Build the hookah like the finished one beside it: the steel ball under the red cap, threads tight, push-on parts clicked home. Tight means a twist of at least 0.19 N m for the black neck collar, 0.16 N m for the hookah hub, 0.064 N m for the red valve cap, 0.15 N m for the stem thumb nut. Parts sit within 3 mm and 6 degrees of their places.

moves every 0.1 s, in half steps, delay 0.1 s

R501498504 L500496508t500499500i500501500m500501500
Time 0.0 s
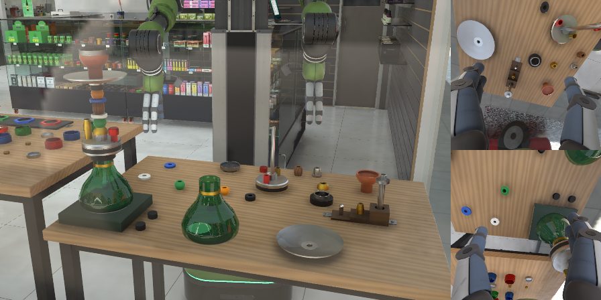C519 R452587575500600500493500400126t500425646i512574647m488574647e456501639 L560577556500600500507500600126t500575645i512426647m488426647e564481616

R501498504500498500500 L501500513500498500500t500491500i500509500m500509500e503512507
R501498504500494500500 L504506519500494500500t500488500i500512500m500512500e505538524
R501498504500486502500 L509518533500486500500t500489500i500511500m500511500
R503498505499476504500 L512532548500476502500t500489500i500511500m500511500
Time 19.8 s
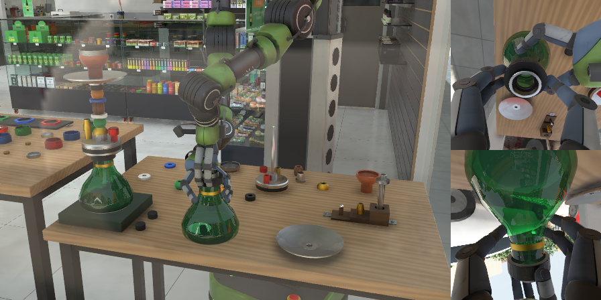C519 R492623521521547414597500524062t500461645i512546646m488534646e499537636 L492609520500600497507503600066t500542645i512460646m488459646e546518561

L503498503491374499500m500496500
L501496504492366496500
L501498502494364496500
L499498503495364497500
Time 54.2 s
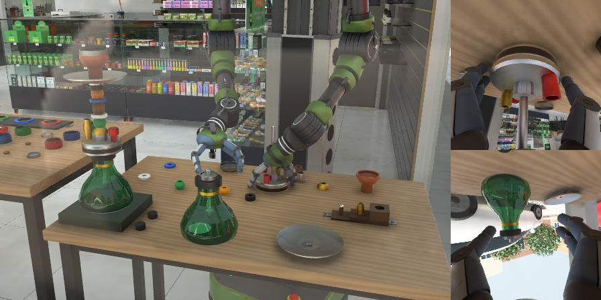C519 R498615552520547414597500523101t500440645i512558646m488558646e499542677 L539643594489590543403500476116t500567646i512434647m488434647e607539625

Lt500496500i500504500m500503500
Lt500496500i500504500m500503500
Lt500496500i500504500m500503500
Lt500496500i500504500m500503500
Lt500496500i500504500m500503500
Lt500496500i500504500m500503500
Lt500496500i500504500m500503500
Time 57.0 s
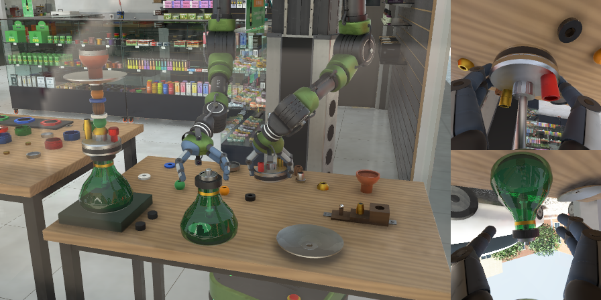C519 R487615537520547414597500523101t500440645i512558646m488558646e499543662 L535627580520593531405510530095t500555646i512443647m488442647e600542615

L477444430480584490500
L477444432478584491500
L479444429477582493500
L479444429477582495500
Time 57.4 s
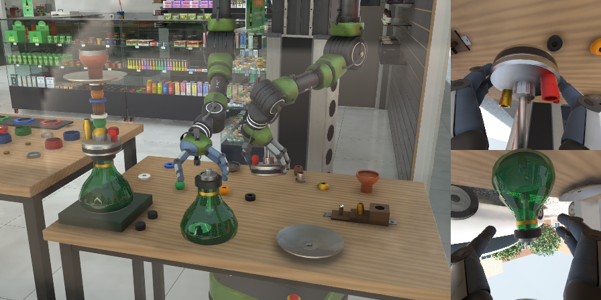C519 R487615537520547414597500523101t500440645i512558646m488558646e499543662 L532618567533594504431521569095t500555646i512443647m488442647e591543607

L478444427477580499500
L475444424477580501500
L472444417476580504500
L470444411477578506500
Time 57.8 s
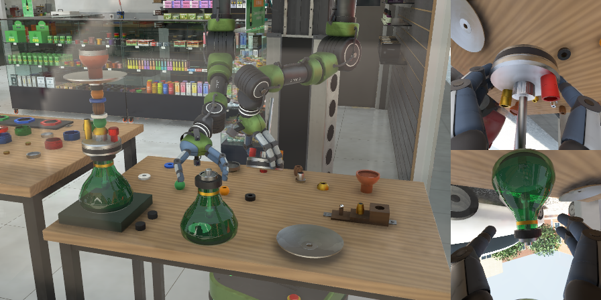C519 R487615537520547414597500523101t500440645i512558646m488558646e499543662 L527610553527593476469532590095t500555645i512443647m488442647e586543603

L467442408477578508500
L467444406478578509500
L464448411480578511500
L462452418484578508500
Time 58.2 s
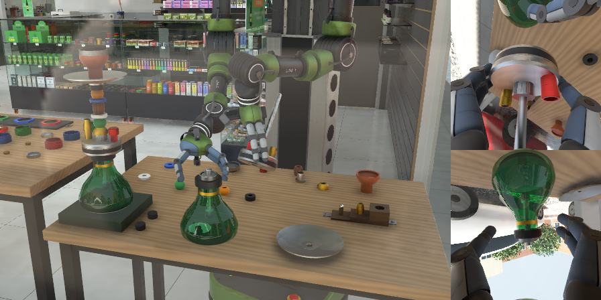C519 R487615537520547414597500523101t500440645i512558646m488558646e499543662 L522602538509591458504541591095t500555645i512443647m488442647e583542600

L456462432490578501500
L451470447492578494500
L447480461494578487500
L444484470492578482500
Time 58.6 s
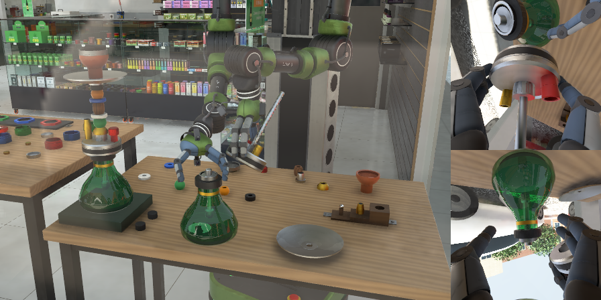C519 R487615537520547414597500523101t500440645i512558646m488558646e499543662 L513597527489588454544545577095t500555645i512443647m488442647e577541595

L446486476491576480500
L447488480491574480500
L454488484495570478500
L460488486496566476500
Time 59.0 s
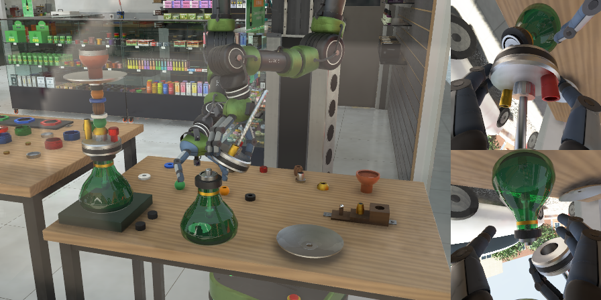C519 R487615537520547414597500523101t500440645i512558646m488558646e499543662 L504596523480588457578541548095t500555645i512443647m488442647e570539591

L467488490497562472500
L470490493496558470500
L473490494494554470500
L475490496492550469500
